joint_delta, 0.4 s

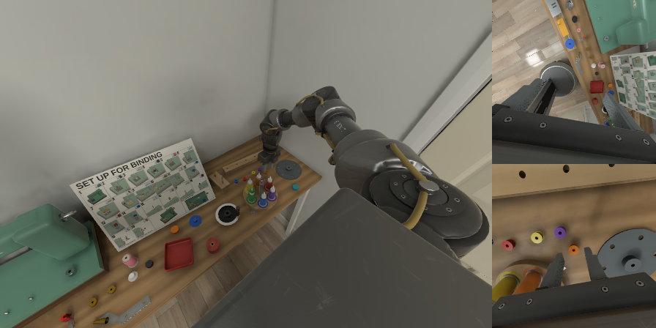R joints 79 47 -123 61 -50 12 -69, 531 -532 40, 0 0 -100, -1 -100 0, 37. L joints 151 40 -123 131 -69 40 -133, 380 279 482, 0 0 -100, 78 -62 0, 110. Torso joints 809. Base. Camera 112 -50 744, 53 -43 -73, -63 -78 0

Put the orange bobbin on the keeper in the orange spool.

R496498501497504498501500 B500500500
